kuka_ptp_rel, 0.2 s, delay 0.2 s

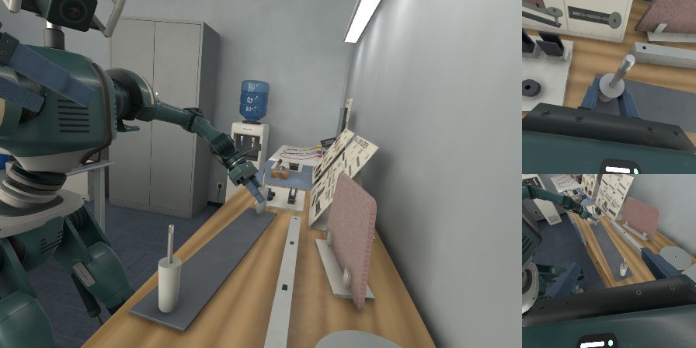R joints 10 56 44 125 -58 96 -29, 315 -300 320, 40 80 -44, 92 -37 15, 110. L joints 54 75 -72 127 -147 53 61, 482 285 61, 72 -9 -69, -12 -99 0, 32. Torso joints 351. Base. Camera 615 -601 337, -16 96 -22, 98 19 11

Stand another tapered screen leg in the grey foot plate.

R: PTP_REL {A1 -0.02, A2 -0.05, A3 0.11, A4 0.03, A5 0.03, A6 0.06, A7 0.02}
L: PTP_REL {A1 0.02, A2 0.03, A3 -0.02, A4 0.08, A5 -0.04, A6 0.03, A7 0.05}
L: GRIP(54.0)
